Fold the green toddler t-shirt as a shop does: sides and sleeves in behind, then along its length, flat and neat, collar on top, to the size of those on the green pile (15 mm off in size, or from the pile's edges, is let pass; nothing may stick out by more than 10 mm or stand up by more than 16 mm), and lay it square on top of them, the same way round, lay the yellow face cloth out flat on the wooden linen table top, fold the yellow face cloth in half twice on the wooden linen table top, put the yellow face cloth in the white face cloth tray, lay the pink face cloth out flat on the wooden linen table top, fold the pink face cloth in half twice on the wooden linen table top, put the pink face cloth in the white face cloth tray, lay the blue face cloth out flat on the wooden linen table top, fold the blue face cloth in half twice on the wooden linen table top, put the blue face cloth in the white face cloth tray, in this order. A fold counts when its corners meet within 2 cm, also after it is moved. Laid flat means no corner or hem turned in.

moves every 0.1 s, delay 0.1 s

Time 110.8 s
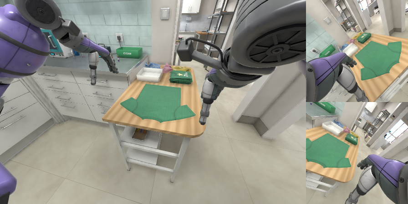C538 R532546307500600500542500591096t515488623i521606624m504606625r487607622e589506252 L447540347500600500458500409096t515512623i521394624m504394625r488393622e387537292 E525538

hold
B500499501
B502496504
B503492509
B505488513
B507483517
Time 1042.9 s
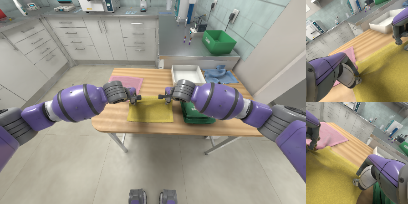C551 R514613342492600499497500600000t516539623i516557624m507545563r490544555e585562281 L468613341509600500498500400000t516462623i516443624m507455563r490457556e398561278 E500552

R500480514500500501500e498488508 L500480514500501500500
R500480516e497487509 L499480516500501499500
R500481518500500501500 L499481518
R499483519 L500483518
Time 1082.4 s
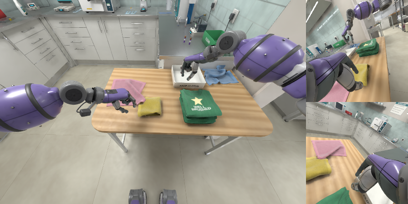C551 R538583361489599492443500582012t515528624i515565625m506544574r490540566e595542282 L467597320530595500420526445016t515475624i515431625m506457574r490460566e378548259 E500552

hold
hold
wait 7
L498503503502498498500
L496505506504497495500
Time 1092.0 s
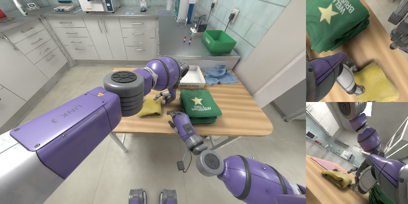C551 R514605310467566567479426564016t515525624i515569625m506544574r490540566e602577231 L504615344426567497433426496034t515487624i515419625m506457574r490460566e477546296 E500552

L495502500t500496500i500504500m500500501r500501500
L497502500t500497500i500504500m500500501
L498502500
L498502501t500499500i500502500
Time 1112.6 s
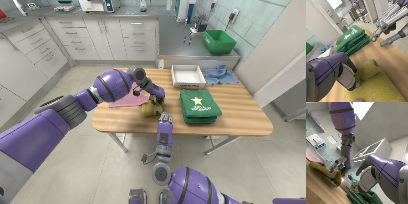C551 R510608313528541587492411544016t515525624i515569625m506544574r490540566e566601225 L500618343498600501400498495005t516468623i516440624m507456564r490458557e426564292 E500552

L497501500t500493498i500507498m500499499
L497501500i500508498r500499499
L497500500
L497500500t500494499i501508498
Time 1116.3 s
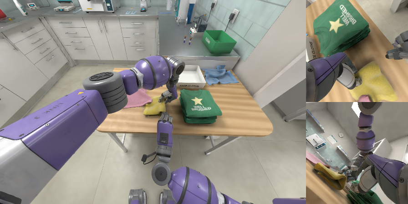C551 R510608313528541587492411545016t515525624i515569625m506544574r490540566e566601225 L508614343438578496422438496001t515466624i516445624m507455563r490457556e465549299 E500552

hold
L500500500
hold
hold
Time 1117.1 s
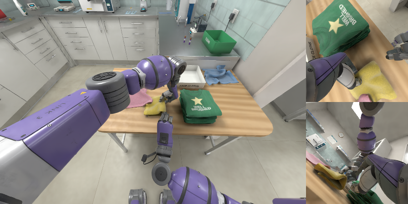C551 R510608313528541587492411544016t515525624i515569625m506544574r490540566e566601225 L507612343438578497422438497001t515465624i516445624m507455563r490457556e462548300 E500552

L492486500500500495500
L492486500500500494500
L490486500500500494500
L490485500500500493500e474495503
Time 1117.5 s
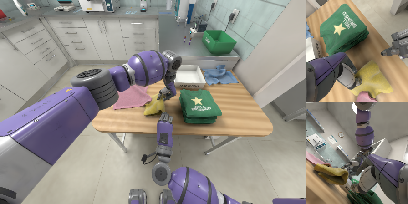C551 R510608313527541587492411544016t515525624i515569625m506544574r490540566e566601225 L505608343443582498418443496001t515465623i516444624m507455563r490457556e455548301 E500552

L490487499500500493500
L489488499500500493500
L488489500500500492500
L488489500500500492500
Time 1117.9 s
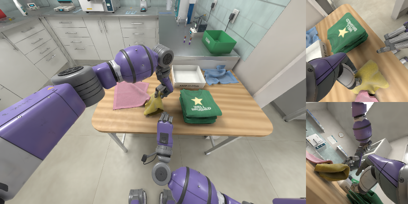C551 R510608313527541587492411544016t515525624i515569625m506544574r490540566e566601225 L500602343453588498412453496000t515465623i516444624m507455563r490457556e442547302 E500552

L488491500500500492500
L488491500500500492500
L487491500500500492500
L487492500500500492500t501492498
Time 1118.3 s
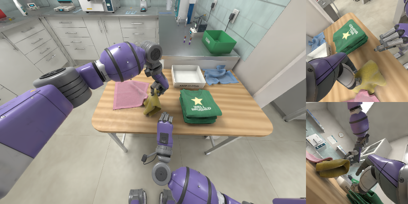C551 R510608313527541587492411544016t515525624i515569625m506544574r490540566e566601225 L496598343462593499408462496000t515464623i516444624m507455563r490457556e434547301 E500552

L487492500500500492500
L487492500500500491500
L487493500500500492500
L486493500500500492500
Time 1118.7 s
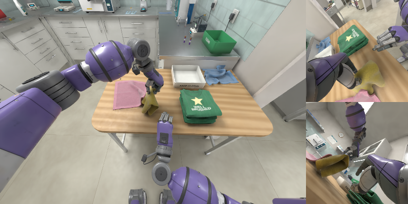C551 R510608313527541587492411544016t515525624i515569625m506544574r490540566e566601225 L491595343475597499403475496000t515464623i516443624m507455563r490457556e423549298 E500552

L486493500501500492500
L486493500501500493500
L487494500500500493500
L488494500500500493500
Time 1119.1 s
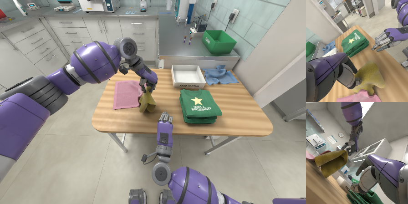C551 R510608313527541587492411544016t515525624i515569625m506544574r490540566e566601225 L486592343484599500401484495000t515464623i516443624m507455563r490457556e417550295 E500552

L488495500500500493500
L488495500500500494500
L490496500500500495500
L491497500500500495500
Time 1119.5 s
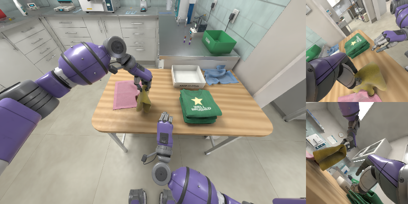C551 R510608313527541587492411544016t515525624i515569625m506544574r490540566e566601225 L481590343494600500400494495000t515464623i516443624m507455563r490457556e410552291 E500552

L492497500500500495500
L492497500500500496500e491498495
hold
hold
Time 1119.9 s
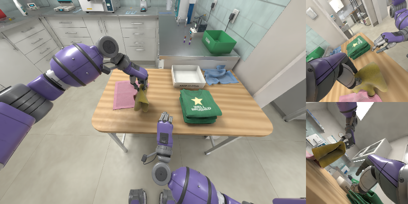C551 R510608313528541587492411544016t515525624i515569625m506544574r490540566e566601225 L478589343500600500400500496000t515464623i516443624m507455563r490457556e408552290 E500552

hold
hold
hold
hold
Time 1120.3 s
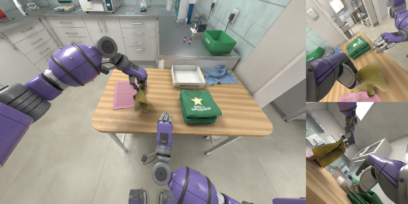C551 R510608313528541587492411545016t515525624i515569625m506544574r490540566e566601225 L478589343500600500400500495000t515464623i516443624m507455563r490457556e407552289 E500552

hold
hold
hold
hold
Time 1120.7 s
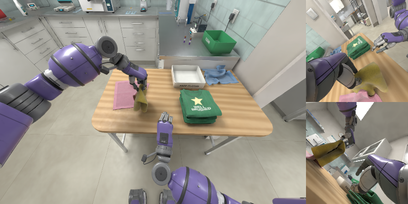C551 R510608313528541587492411545016t515525624i515569625m506544574r490540566e566601225 L478589343500600500400500495000t515464623i516443624m507455563r490457556e407552289 E500552

hold
hold
hold
hold
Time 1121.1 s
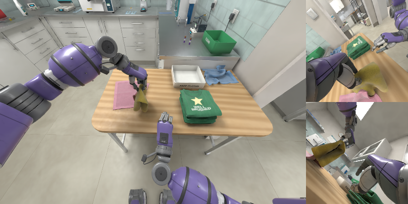C551 R510608313528541587492411545016t515525624i515569625m506544574r490540566e566601225 L478589343500600500400500495000t515464623i516443624m507455563r490457556e407552289 E500552

hold
hold
hold
hold
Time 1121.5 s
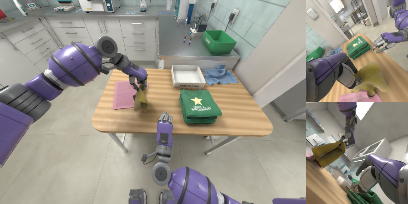C551 R510608313528541587492411544016t515525624i515569625m506544574r490540566e566601225 L478589343500600500400500495000t515464623i516443624m507455563r490457556e407552289 E500552

hold
hold
hold
hold
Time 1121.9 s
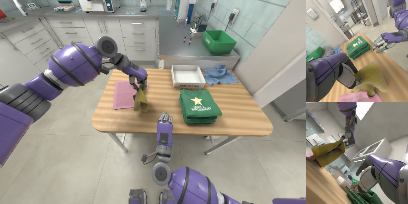C551 R510608313528541587492411544016t515525624i515569625m506544574r490540566e566601225 L478589343500600500400500495000t515464623i516443624m507455563r490457556e407552289 E500552

hold
L500503500500500501500
L499507500500500502500
L500510500499499503500
L500510501499499503500
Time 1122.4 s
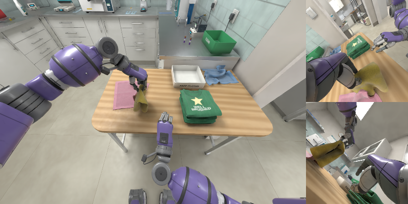C551 R510608313528541587492411544016t515525624i515569625m506544574r490540566e566601225 L478590343499600500400499496000t515464623i516443624m507455563r490457556e407552290 E500552

L501509500500500504500
L501508500500500504500
L504507500500500505500
L506507500500500505500
